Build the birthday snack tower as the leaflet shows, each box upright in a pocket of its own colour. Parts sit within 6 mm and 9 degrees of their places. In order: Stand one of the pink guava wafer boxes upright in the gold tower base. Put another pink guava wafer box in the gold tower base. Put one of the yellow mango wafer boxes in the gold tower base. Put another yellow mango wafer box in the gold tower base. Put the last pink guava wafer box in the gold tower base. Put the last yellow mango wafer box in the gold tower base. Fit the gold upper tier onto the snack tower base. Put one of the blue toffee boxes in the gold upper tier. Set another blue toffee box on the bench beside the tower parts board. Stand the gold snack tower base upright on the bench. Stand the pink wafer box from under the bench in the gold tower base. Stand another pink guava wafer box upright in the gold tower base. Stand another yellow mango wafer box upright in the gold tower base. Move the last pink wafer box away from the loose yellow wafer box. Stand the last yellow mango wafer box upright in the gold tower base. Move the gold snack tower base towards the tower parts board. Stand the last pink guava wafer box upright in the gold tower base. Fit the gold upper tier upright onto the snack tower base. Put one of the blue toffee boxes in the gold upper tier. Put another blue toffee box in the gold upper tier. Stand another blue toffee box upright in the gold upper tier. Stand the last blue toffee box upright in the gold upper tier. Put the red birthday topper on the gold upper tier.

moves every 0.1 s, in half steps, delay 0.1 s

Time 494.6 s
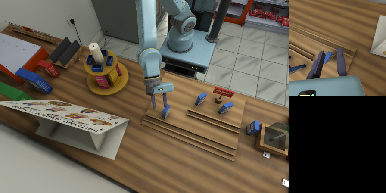C561 R500656322514569429402500480033e495573424

R546506497504464500500
R545506496504464500500
R547506497503462501500
R545506500504464503500
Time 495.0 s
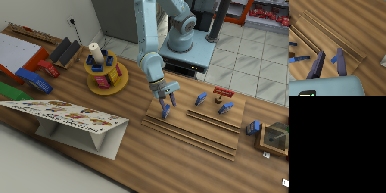C561 R511658321532571438411500454033e494575421

R546504502504464503500
R547504499503462501500
R543504501503464501500
R543502501504464503500
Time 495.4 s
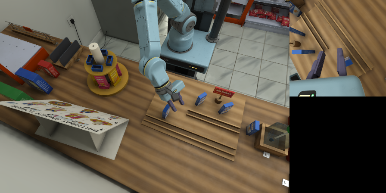C561 R520659321547573450427500432033e493578416

R544502503504462503500
R541502502502464504500
R544502503501464502500
R544502503501464502500
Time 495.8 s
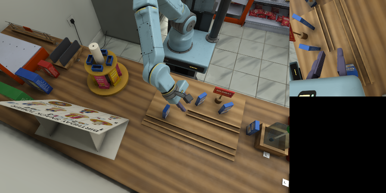C561 R530659322557575466449500414033e494581410

R544502503502462504500e500520469
R545500505502462504500
R540500505501464502500
R542500504501464502500
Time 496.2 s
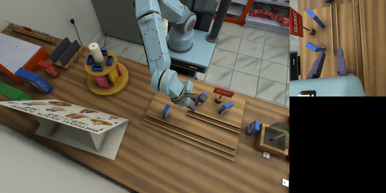C561 R539660323563576484475500403033e494585404

R544500503501464502500
R547500504501462502500
R547500505499464503500
R554500505499464503500
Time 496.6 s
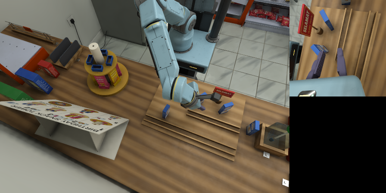C561 R549660323564577502502501400033e497589396

R564498504501466502500
R571498503501470502500
R565498501498480501500e530514471
R554498500498488501500
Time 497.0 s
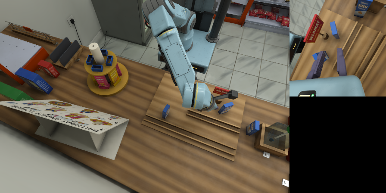C561 R562659324560578518527501404033e505593388

R534500501500496500500
R520502499
R508502498
hold
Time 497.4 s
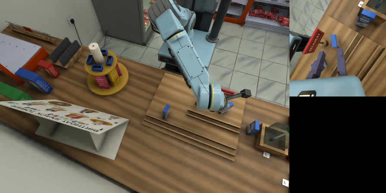C561 R570659324559578520532500405033e509594385

hold
hold
R504510503
R509520504502502499500
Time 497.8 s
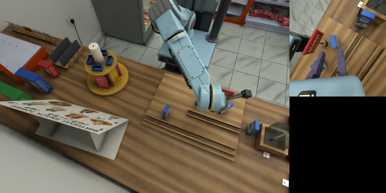C561 R571660324559578520532500405033e509594385

R516530505502504499500
R521538507
R523540511
R519536511
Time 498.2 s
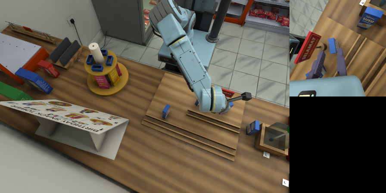C561 R575667326559578520530501405033e509596383

R513528509
R509520509
R505510506
R502504504
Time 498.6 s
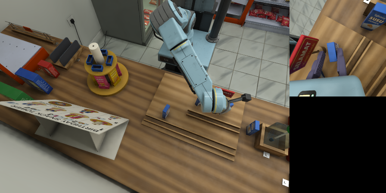C561 R577672328559578520530501405033e510597382

hold
R500500500500500500466
hold
hold
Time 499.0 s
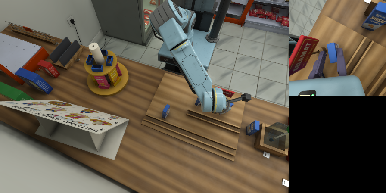C561 R577673328559578520530501405026e510597382

hold
hold
hold
hold
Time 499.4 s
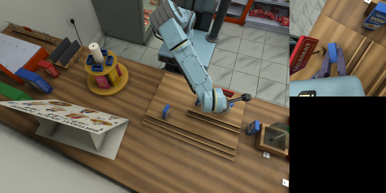C561 R578672328559578520530501405014e510597382

hold
R500486500
R500470500
R495452503e495482518
R484440504500502500500
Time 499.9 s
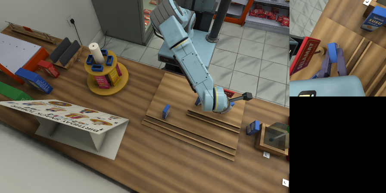C561 R578669328559578520530501405014e511596383

R459432507500506500500
R439434512502510499500
R423440516503518501500
R417444517503522501500
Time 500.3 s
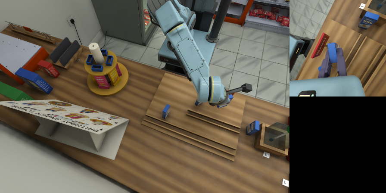C561 R569656329560578517526501403014e507589391

R418452519503526501500
R417458517503530501500e475464566
R415462518504530503500e478466564
R413464519504530503500e486468563
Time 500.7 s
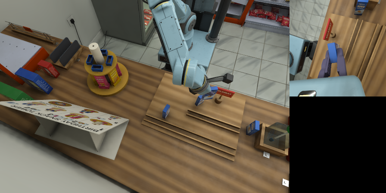C561 R551644333562578506506503400014e502579406

R411466519503532501500
R414468520503532501500
R411468519503532501500
R410470522503532501500
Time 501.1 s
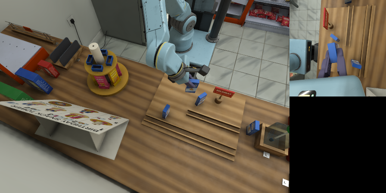C561 R532637337561579493482505402014e500573419

R410472522503532501500
R410472522503532501500e497486544
R411472524503532501500
R411472524502530499500
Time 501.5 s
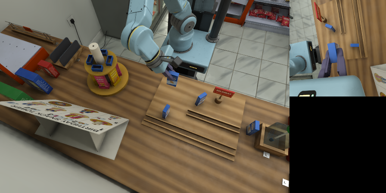C561 R513630342557580480459507409014e500569430

R413472523502530499500
R408474526502532499500
R411474528503532501500
R411474528504532500500
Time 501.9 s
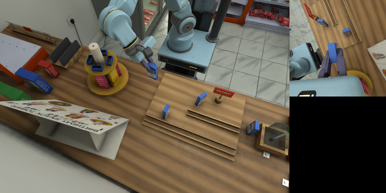C561 R493624348552580468439508421014e500567437

R413474527504530498500e488502521
R410474529502532499500e486504521
R410474531502532499500e489504519
R412474530502532499500e487504515
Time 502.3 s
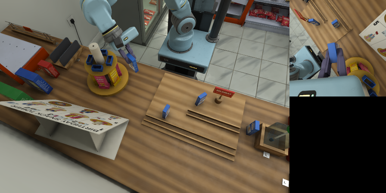C561 R474618354543580459422510438014e499567441

R411476533502532499500
R410476536502532499500
R415476536502532499500
R413474536502532499500
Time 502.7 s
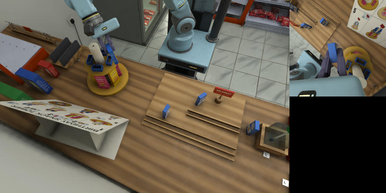C561 R454613362533581451410512459014e496568444

R413474541501532497500
R416480542501530497500
R417484548502532499500
R420488551502532499500e475512517
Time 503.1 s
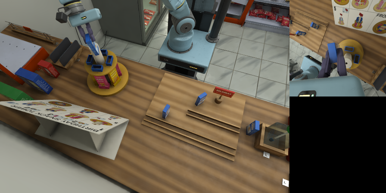C561 R435608370522581446403514482014e491570446

R435502548501526497500
R446520545501520497500
R466548535500518500500
R480572528500516500500
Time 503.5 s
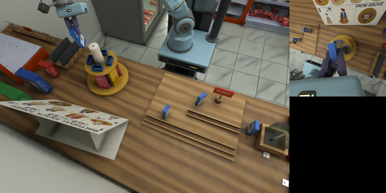C561 R421608381512581443401516502014e486572449

R491580518500512500500
R496576509502508499500
R500560504
R501544502
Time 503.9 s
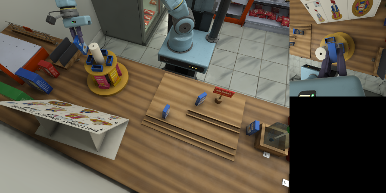C561 R418624385507581442402516511014e487572451

R500524500
R500514500
hold
hold
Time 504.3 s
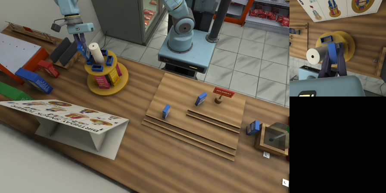C561 R418631385507582443402516511014e486572451

hold
R499508498
R500516496
R498516496
R499508498
